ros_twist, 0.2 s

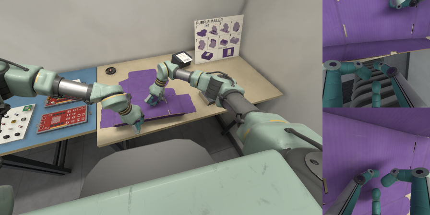R 547 -55 16, -17 40 -90, 47 84 29, 10, tips 0 0 146, 16 10 109, -17 9 108. L 393 24 85, 4 -26 -96, 44 -86 25, 10, tips 0 1 148, 16 -10 108, -16 -9 108. Base. Head -13 55. Camera 94 -17 628, 55 -12 -82, -22 -98 0

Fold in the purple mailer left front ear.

right_twist: {linear: {x: 0.001, y: 0.004, z: 0.000}, angular: {x: 0.00, y: 0.00, z: 0.00}}
right_gripper: {position: 0.025}
right_thumb: {thumb_x: 0.000, thumb_y: 0.000, thumb_z: 0.000}
right_index: {index_x: 0.000, index_y: 0.000, index_z: 0.000}
right_middle: {middle_x: 0.000, middle_y: 0.000, middle_z: 0.000}
left_twist: {linear: {x: -0.017, y: 0.101, z: 0.013}, angular: {x: -0.04, y: 0.51, z: 1.88}}
left_gripper: {position: 0.010}
left_thumb: {thumb_x: 0.000, thumb_y: -0.006, thumb_z: -0.008}
left_index: {index_x: 0.000, index_y: 0.000, index_z: 0.000}
left_middle: {middle_x: 0.000, middle_y: 0.000, middle_z: 0.000}
cmd_vel: {linear: {x: 0.000, y: 0.000}, angular: {z: 0.00}}
head: {pan: 0.00, tilt: 0.00}
